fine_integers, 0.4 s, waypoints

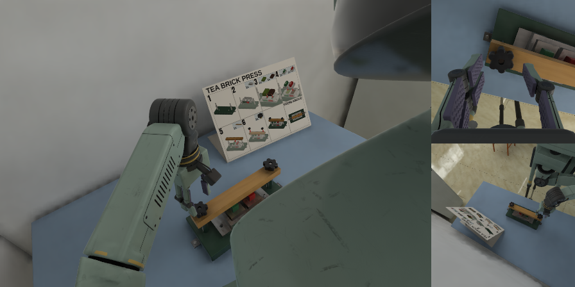R 489 148 188, 0 0 -100, 42 -91 0, 54. Base. Camera 130 206 665, 71 -26 -65, -43 -89 -12
48912,14780,18801,30663,6834,49,5393,0,0,0

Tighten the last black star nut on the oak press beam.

48877,14801,24627,30664,6824,11,5392,10,-2,0
